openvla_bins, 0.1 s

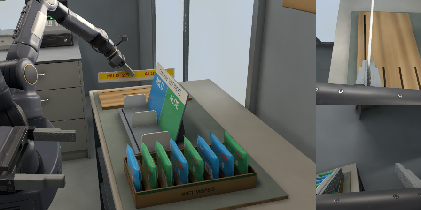R -159 87 607, 100 3 8, 5 51 -86, 110. L -122 -148 1679, 64 66 38, 16 38 -91, 3. Base. Camera 611, -2 -92 -38

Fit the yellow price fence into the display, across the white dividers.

128 128 128 128 128 128 255 122 128 124 128 141 132 1 128 128 128
